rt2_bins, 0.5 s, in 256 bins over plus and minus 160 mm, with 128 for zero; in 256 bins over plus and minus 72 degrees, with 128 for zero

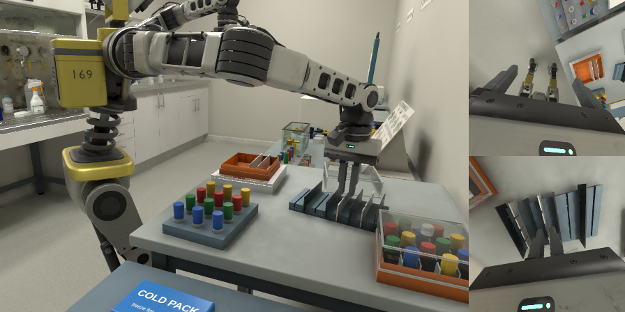R 410 -522 61, 0 0 -100, -46 89 0, 12. L 402 27 326, 0 0 -100, 0 -100 0, 110. Base. Camera -175 -983 337, 50 82 -28, 86 -51 3

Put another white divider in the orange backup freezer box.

0 128 128 115 128 128 128 228 128 128 128 128 128 128 0 128 128 128
